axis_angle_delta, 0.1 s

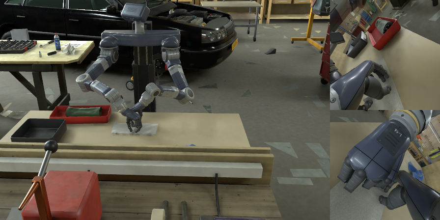R 563 11 837, 13 -1 -99, -3 100 -1, 17, tips 15 30 124, 23 64 125, 6 60 126, -10 40 66, -21 39 59. L 468 6 836, 12 1 -99, -2 100 1, 17, tips 15 -31 124, 23 -65 125, 6 -61 125, -10 -41 66, -21 -39 59. Base. Camera 2213 287 1744, -90 -5 -43, -5 100 -1

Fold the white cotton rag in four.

right position: 0.0 -0.1 -0.4; rotation: -0.99 0.17 -0.02 0.4; gripper: 0.8; thumb: 0.0 0.5 0.0; index: 0.0 -0.5 0.0; middle: 0.0 -0.6 0.0; ring: 0.0 0.0 -0.1; little: 0.0 0.0 0.0
left position: 0.0 0.1 -0.3; rotation: 0.99 0.14 -0.03 0.4; gripper: 1.0; thumb: 0.0 -0.4 0.0; index: 0.0 0.3 0.0; middle: 0.0 0.5 0.0; ring: 0.0 0.0 0.0; little: 0.0 0.0 0.0
